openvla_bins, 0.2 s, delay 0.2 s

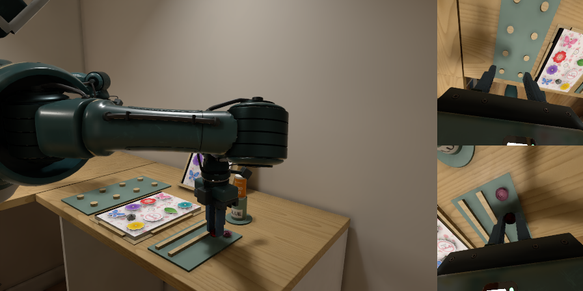R -8 205 787, -1 97 23, 66 18 -73, 22. L -387 -2 1065, -1 97 22, 78 15 -61, 57. Base. Camera 419, 2 -97 -23

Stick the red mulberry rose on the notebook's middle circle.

102 121 150 128 120 126 46 128 128 128 128 128 128 133 128 128 128
